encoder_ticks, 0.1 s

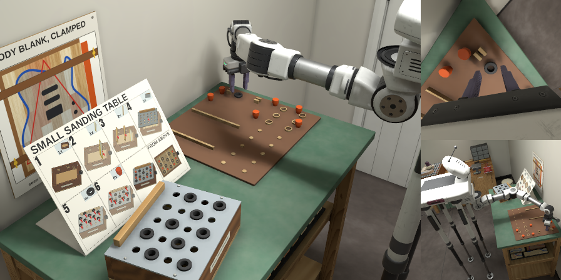R joints -9 94 104 64 80 79 -22, 841 -246 900, 1 0 -100, -52 -86 0, 43. Torso joints 688. Base. Camera 19 1117 1758, 47 -68 -57, -82 -57 0
1950,3118,3233,2772,2960,2944,1793,43,688,0,0,2048

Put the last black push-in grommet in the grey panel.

1953,3104,3241,2768,2968,2931,1794,43,688,0,0,2048
